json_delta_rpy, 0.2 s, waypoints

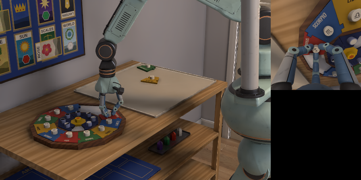R 437 303 36, 0 1 -100, 72 70 1, 17, tips 0 -15 146, 14 8 146, -15 9 146. Base. Camera -548 1357 707, 58 -72 -37, -78 -62 -1

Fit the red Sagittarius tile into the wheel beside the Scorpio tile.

{"arm": {"position": {"x": 0.0, "y": 0.0, "z": 0.2}, "grip": 0.22, "thumb": {"thumb_x": 0.0, "thumb_y": -8.0, "thumb_z": -0.5}, "index": {"index_x": 6.5, "index_y": 4.0, "index_z": -0.3}, "middle": {"middle_x": -6.3, "middle_y": 4.0, "middle_z": -0.4}}, "base": {"forward": 0.0, "left": 0.4, "turn_left": 0.0}}
